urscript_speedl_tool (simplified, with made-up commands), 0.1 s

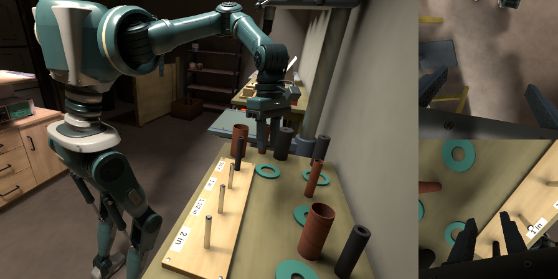R 166 242 508, 10 98 -15, -85 0 -53, 34. L -258 167 1059, 0 100 0, -81 0 59, 110. Base. Camera 408, 2 43 90, 100 -6 0

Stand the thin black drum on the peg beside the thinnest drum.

right: speedl(in_tool([0.236, 0.019, 0.059, -0.02, 0.08, 0.00]), a=5)
right: rq_move(177)
left: speedl(in_tool([0.000, 0.000, 0.000, 0.00, 0.00, 0.00]), a=5)
left: rq_move(0)
set_base([0.000, 0.000, 0.00])
